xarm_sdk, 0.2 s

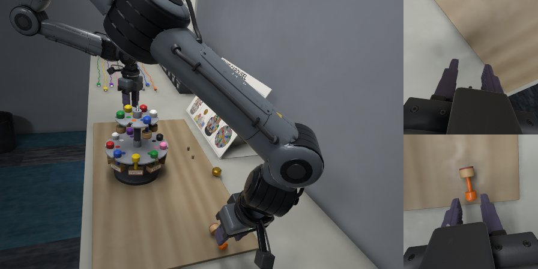R 443 -467 67, -7 37 -93, 98 18 0, 33. L 222 213 74, 0 0 -100, -65 -76 0, 40. Base. Camera 246 -852 537, 23 85 -48, 97 -20 11
right.set_servo_cartesian([442.6, -467.2, 66.9, -179.8, -22.0, 100.6])
right.set_gripper_position(294)
left.set_servo_cartesian([222.3, 212.9, 74.1, -180.0, 0.1, -40.3])
left.set_gripper_position(361)
base.move(0.0, 0.0, 0.0)

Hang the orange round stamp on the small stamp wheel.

right.set_servo_cartesian([439.9, -458.6, 46.9, -179.8, -22.0, 100.6])
left.set_servo_cartesian([222.3, 213.4, 74.1, -180.0, 0.1, -40.3])
base.move(-0.1, 0.0, 0.0)
